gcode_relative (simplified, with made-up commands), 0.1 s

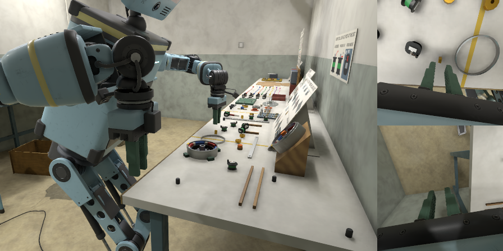R 266 -464 168, -1 1 -100, 13 99 1, 21. L 387 282 65, 0 -1 -100, -36 -93 1, 21. Base. Camera 433 -896 385, -15 95 -28, 99 15 0

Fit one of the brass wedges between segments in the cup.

T2 G91 G1 X-0.6 Y-0.5 Z-5.1 A0.0 B0.0 C0.6 S20.5
